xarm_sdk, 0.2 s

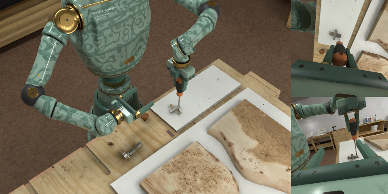R 394 -127 1063, 0 99 10, 100 0 1, 96. L 465 17 1088, 1 1 -100, 100 5 1, 31. Base. Camera 1263 -820 2274, -52 43 -74, 64 76 -1
right.set_servo_cartesian([394.0, -126.7, 1062.6, 3.6, -84.2, -93.4])
right.set_gripper_position(739)
left.set_servo_cartesian([465.3, 17.3, 1088.3, 179.2, -0.7, 92.8])
left.set_gripper_position(243)
base.move(0.0, 0.0, 0.0)

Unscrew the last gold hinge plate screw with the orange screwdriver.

right.set_servo_cartesian([394.1, -126.5, 1062.4, 3.4, -84.2, -93.2])
left.set_servo_cartesian([466.1, 17.3, 1088.1, 179.3, -1.0, 68.1])
left.set_gripper_position(171)
base.move(0.0, -0.2, 0.0)
